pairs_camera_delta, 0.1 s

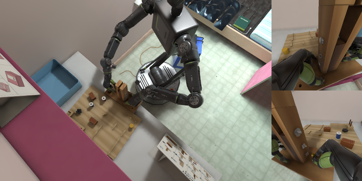R -155 -1 1299, 56 63 54, -53 77 -35, 0, tips 18 38 125, 17 52 126, 6 44 65, -10 42 57, -22 42 52. L -61 63 1285, -47 -2 88, 58 -76 29, 43, tips 15 -7 124, 15 -86 125, 6 -43 75, -10 -40 66, -21 -39 59. Base. Camera 1261, 1 -36 -93

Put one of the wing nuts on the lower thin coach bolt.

R: position x=+2 y=+4 z=+0 rotation rx=-1.7 ry=-1.7 rz=+0.1 thumb thumb_x=+1 thumb_y=+7 thumb_z=-2 index index_x=+1 index_y=-8 index_z=-3 middle middle_x=+0 middle_y=+0 middle_z=+1 ring ring_x=+0 ring_y=+0 ring_z=+0 little little_x=+0 little_y=+0 little_z=+0 | L: position x=-14 y=-9 z=+2 rotation rx=+0.0 ry=+0.0 rz=+0.1 thumb thumb_x=+0 thumb_y=+1 thumb_z=+0 index index_x=+0 index_y=+0 index_z=+0 middle middle_x=+0 middle_y=+0 middle_z=+0 ring ring_x=+0 ring_y=+0 ring_z=-1 little little_x=+0 little_y=+0 little_z=+0 | base forward=+0 left=+0 turn_left=+0.0
